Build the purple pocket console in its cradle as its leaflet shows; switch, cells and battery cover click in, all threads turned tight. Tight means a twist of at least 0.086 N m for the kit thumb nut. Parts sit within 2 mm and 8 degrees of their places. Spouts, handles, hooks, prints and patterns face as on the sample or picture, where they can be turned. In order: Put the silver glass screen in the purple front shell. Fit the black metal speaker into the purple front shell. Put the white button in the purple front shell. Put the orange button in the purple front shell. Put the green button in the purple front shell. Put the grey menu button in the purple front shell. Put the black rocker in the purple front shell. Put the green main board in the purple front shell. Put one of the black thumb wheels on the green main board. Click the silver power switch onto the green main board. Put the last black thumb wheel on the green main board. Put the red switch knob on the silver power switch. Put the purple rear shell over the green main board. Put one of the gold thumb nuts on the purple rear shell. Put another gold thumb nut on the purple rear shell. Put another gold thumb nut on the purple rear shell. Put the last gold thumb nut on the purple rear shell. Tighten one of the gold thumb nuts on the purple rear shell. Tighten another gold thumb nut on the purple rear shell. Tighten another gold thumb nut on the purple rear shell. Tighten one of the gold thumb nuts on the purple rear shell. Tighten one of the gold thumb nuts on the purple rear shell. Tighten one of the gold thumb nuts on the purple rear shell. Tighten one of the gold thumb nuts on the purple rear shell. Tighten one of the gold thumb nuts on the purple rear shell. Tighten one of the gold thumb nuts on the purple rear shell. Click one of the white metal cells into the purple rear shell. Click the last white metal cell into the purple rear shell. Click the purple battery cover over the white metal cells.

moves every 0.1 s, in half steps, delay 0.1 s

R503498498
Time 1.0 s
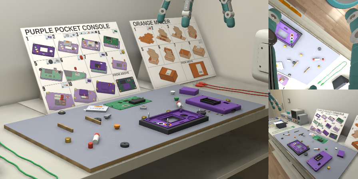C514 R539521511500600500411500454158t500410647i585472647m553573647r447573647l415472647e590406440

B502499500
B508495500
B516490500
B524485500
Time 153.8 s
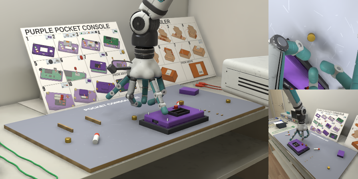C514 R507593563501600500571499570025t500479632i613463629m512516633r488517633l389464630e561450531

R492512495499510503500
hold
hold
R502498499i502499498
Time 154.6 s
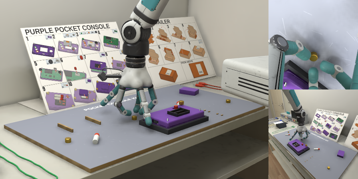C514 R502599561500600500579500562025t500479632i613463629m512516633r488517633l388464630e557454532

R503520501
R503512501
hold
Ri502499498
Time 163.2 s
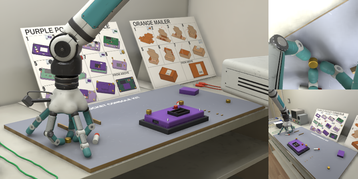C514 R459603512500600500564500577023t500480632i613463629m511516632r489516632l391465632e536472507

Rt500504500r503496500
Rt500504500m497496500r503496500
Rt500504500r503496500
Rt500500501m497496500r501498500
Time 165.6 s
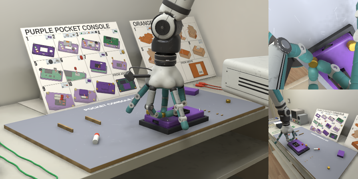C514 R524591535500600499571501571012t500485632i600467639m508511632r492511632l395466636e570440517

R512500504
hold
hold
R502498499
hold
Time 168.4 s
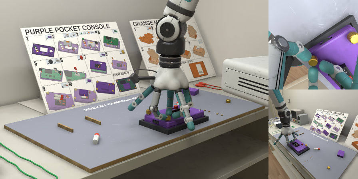C514 R526592536500600500571500570021t500481632i612463630m511515632r489515633l389464631e571440518

R503486501
hold
Ri500500499
R502498499
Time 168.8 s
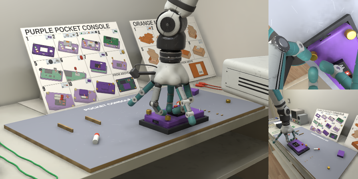C514 R526589536500600500571500570021t500481633i612463630m511515632r489515633l387463629e573438517

Ri501500499
R503498501t500498500i504499496m501501500r499501500
R509494506501502502500i504499496
R516492518501504502500
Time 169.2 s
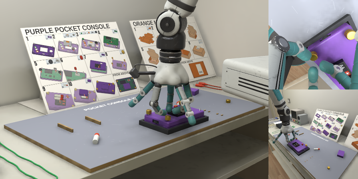C514 R526589536501600500571500570022t500481633i610464632m511515632r489515632l387463629e573438517

R537494543500510500500m500501500
R555496569500516500500r500501500
R571498590500522500500
R579500599500524500500
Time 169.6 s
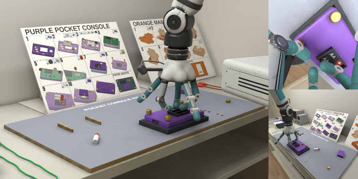C514 R533588545500600500576500565024t500479633i610464632m512516632r488516633l387463629e578437520

R581500603500526500500
R582498604502526499500
R582498604502524499500
R582498604502522499500
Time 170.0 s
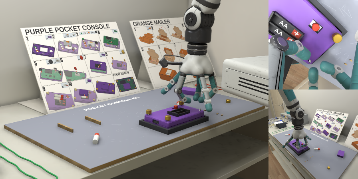C514 R550588567500600499587501549025t500479633i610464632m512516632r488517633l387463629e585437530

R582498604502520499500
R582500604502518499500
R582502604502518499500
R581506603502516499500
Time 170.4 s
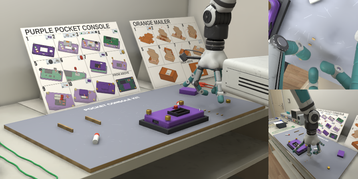C514 R567588589499600499594501535025t500479633i610464632m512516632r488517633l387463629e592440541

R574522595502512499500
R565538582502508499500
R544538555502506499500
R523528528
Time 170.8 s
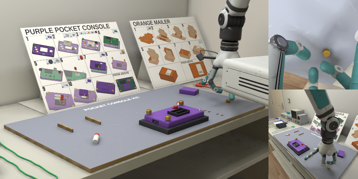C514 R583593610499600499597501526025t500479633i610464632m512516632r488517633l387463629e598447554

R508514509
hold
hold
hold
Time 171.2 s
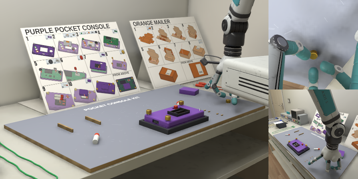C514 R586597614499600500597501524025t500479633i610464632m512516633r488517633l387463629e599450558

hold
R499498498
hold
hold
hold
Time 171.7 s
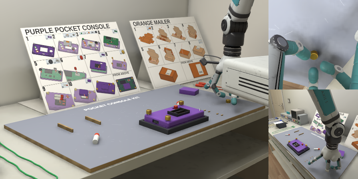C514 R585597614500600500597500524025t500479633i610464632m512516633r488517633l387463629e599450558

R502506499
R501512502
R501518502
R502518499
R501516497
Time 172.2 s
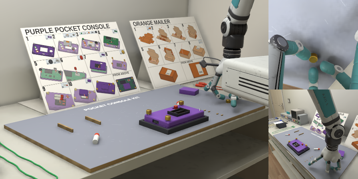C514 R585600614500600500597500524025t500479633i610464632m512516633r488517633l387463629e599451560

R502512499
R502506499
hold
hold
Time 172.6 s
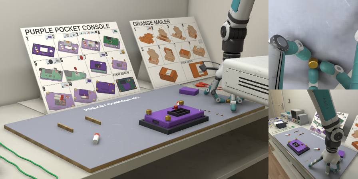C514 R585602614500600500597500524025t500479633i610464632m512516632r488517632l387463629e598453562

Rt500504500i503499497m498497500r502497500
Rt500505500m497496500r503496500
Rt500505500
Rt500505500m497496500r503496500
Rt500505500m497496500r503496500
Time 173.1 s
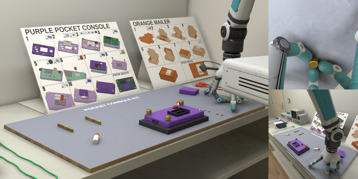C514 R585602614500600500597500524018t500483633i610464631m510514633r490514633l387463629e598453562

Rt500505500m497496500r503496500
Rt500501499i502499498m500499499r500499499l501500501
Rt500502497i499500500m499498497r501498497l504502504
Ri498501502l506502505
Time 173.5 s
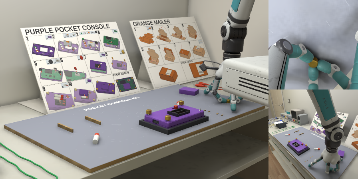C514 R585602614500600500597500524012t500486634i611464631m508512634r492512634l387463629e598453562

Ri497501503m499498498l506502505
R501494497i498501502r501499499l505502504
R501488497l506502505
R494474487
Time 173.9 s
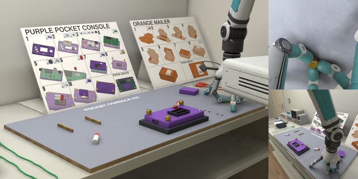C514 R585602614500600500597500524012t500486632i608465634m508512632r492511632l393465634e598453561

R480456468500498500500t500502499i498500501l505501503
R463450441
R446460414500496500500
R435474397500492500500i497501502l501501501
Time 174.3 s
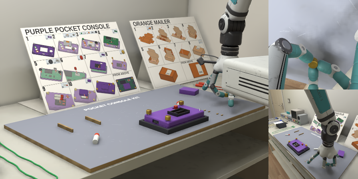C514 R582596609500600500597500525012t500486632i605466636m508512632r492512632l399467638e597446553

R432488392500490500500i496502503
R433496389498488501500
R433500389498486501500i497501502
R434500395498484501500
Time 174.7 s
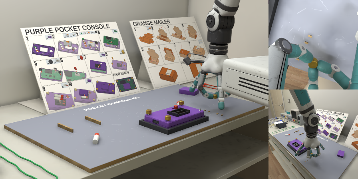C514 R566591584500600501595500532012t500486633i602467638m508512632r492512632l400468639e591440540

R441500405498484501500
R457500428498486501500
R475498457498492501500
R490498480498496501500
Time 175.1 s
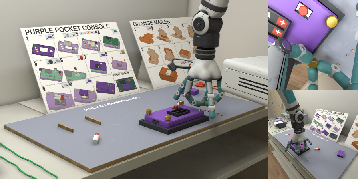C514 R553592564501600501590499543012t500486633i600467639m508512632r492512632l400468639e585438531

hold
hold
hold
hold
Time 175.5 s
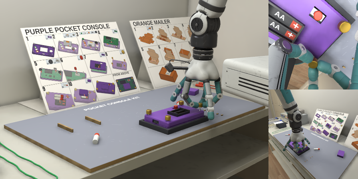C514 R552591562500600500590500544012t500486633i600467639m508512632r492512632l400468639e584437530

R503504501
R503510501
R503510501
R503508501
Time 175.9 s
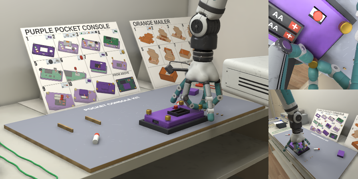C514 R552593562500600500590500544012t500486633i600467639m508512632r492512632l400468639e583438531

hold
R502500499
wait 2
Rt500501499m500499500r501500500
Rt500499500m500499500r500499500
Rm500501500r499500500
Rt500499500m501501500r499501500
Rt500499500
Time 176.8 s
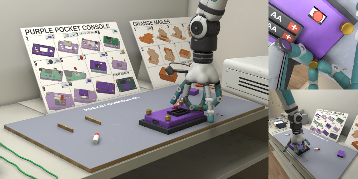C514 R552594562500600500590500544014t500485632i600467639m509513632r491512632l400468639e582439532

Rt500498500m501501500r499502500
Rt500497500m502502500r498503500
hold
Rt500498500i505499497r499501500l495498497
Ri508497494l491497493
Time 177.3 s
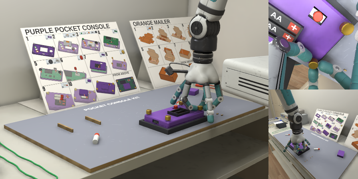C514 R552594562500600500590500544020t500483632i600467639m510514632r489515632l400468639e582439532

R502496499t500499500i509497493l491497492
R502492499i507498494l496498496
R504486500i505498495l494498494
R504480500i504499497
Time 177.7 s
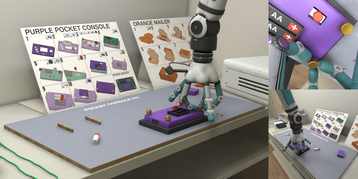C514 R552594562500600500590500544021t500481632i608465633m511515632r489515632l394466635e583438531

R502480499
R502484499
R502490499
Rl495498495
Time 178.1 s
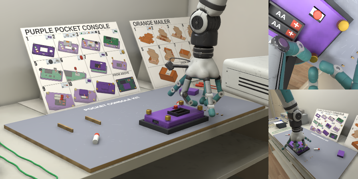C514 R552590562500600500590500544021t500481632i613463629m511515632r489515632l393465634e585437529

hold
Rl495498495
hold
hold
Rl498499498
R504498500
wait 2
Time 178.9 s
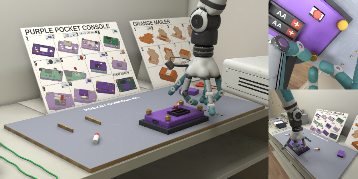C514 R552589562500600500590500544021t500481632i613463629m511515632r489515632l392465634e586436528

hold
R503490501
R503482501
R503480498
R503482498
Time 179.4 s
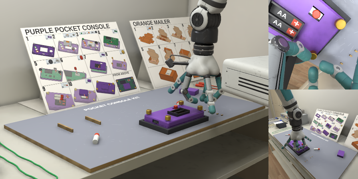C514 R552588562500600500590500544021t500481632i613463629m511515632r489515632l392465634e587436527

R502488499
hold
hold
R503498501
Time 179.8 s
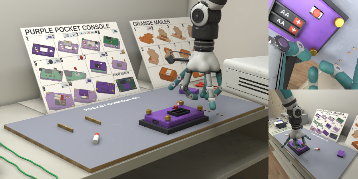C514 R552585562500600500590500544021t500481632i613463629m511515632r489515632l392465634e588435526

Rm500501501r499501501l496499496
Rt500491507m505507507r495507507
Rt500470516m518525516r482525516
Rt500449516m532544516r468544516l497499498
Rt500440507m534546508r466546508
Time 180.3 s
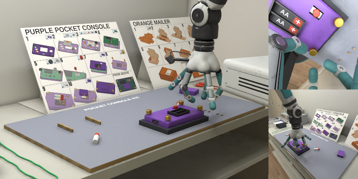C514 R552585562500600500590500544040t500471640i613463629m516522640r484522640l392465634e589435526

Rt500456499m524533500r476533500l496499496
Rt500477496m514520496r486520496l496499497
Rm507509497
hold
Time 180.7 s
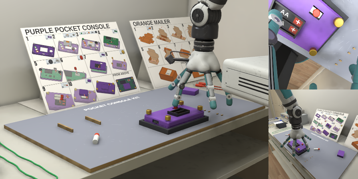C514 R552585562500600500590500544158t500411647i613463629m551570648r449570648l388463630e589435526

hold
Rt500511501m497496500r503496500
Rt500534506m485479506r515479506
Rt500541507m485479506r515479506
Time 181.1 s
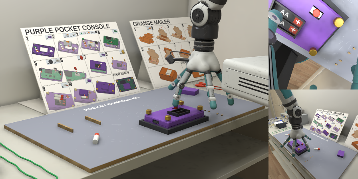C514 R552585562500600500590500544155t500416648i613463629m551570648r449570648l389464630e589435526

Rt500540502m485479504r515479504
Rt500540496m485479501r515479501
Rt500529494m485479499r515479499
Rt500518494m485480497r515479497
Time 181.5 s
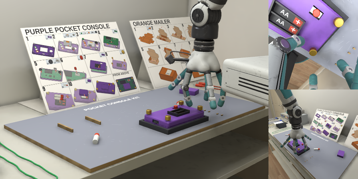C514 R552585562500600500590500544087t500462652i613463629m534547653r466547653l389464631e589435526

Rt500506497m485481495r514480495
Rt500502499m487483495r513482495
Rm491488496
hold
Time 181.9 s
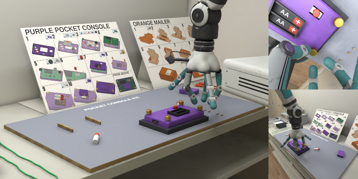C514 R552585562500600500590500544036t500479647i613463629m517523649r483523649l389464631e589435526

Rm498497499
Rt500501500m499498500r501498500
R502496499500494500500t500503499m499498499r502498499
R502496499500482500500t500501500m499499500r501499500
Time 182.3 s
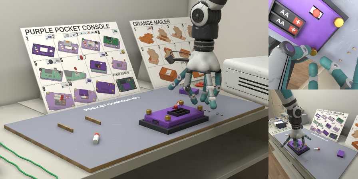C514 R552585562500600500589500545024t500480647i613463629m512516647r488516647l389464631e589435526

R502496499501456502500
R503498501501432502500
R504498500500412500500
R502498499500402500500
